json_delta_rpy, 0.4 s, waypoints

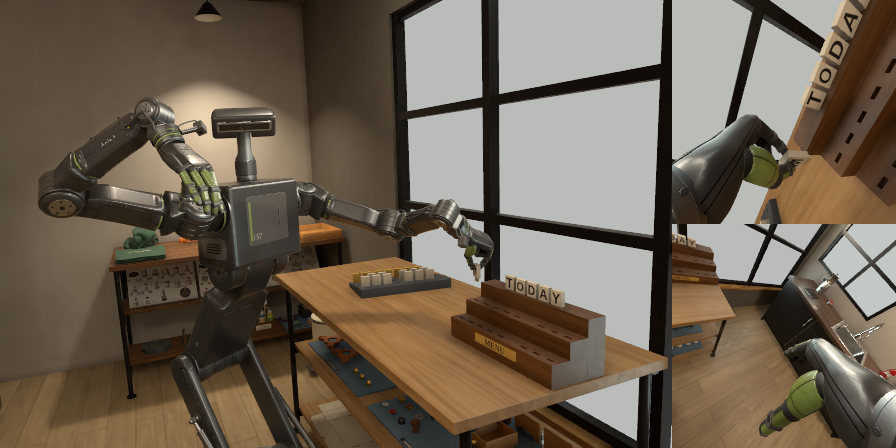R 304 -388 465, 0 0 -100, 100 0 0, 96, tips 15 -12 123, 21 106 124, 4 106 125, -13 107 122, -28 104 102. L 596 364 204, -26 38 -89, -75 -66 -6, 1, tips 15 -34 124, 16 -56 125, 7 -45 63, -10 -43 56, -22 -41 51. Base. Camera 1147 -1007 566, -61 78 -15, 79 61 -6

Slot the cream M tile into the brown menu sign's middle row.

{"right": {"position": {"x": -0.4, "y": 0.3, "z": 0.2}, "rotation": {"roll": 0.1, "pitch": -0.1, "yaw": 0.0}, "thumb": {"thumb_x": 0.0, "thumb_y": 0.1, "thumb_z": 0.0}}, "left": {"position": {"x": 6.9, "y": -22.9, "z": -34.2}, "rotation": {"roll": 0.1, "pitch": -0.2, "yaw": 16.1}, "grip": 0.00, "thumb": {"thumb_x": 1.8, "thumb_y": -13.7, "thumb_z": -4.7}, "index": {"index_x": 2.0, "index_y": 13.1, "index_z": -5.0}, "middle": {"middle_x": 0.0, "middle_y": 0.0, "middle_z": -0.1}, "ring": {"ring_x": -0.3, "ring_y": 0.6, "ring_z": 0.2}, "little": {"little_x": 0.5, "little_y": 0.0, "little_z": 0.0}}, "base": {"forward": -0.3, "left": 0.2, "turn_left": 0.0}}
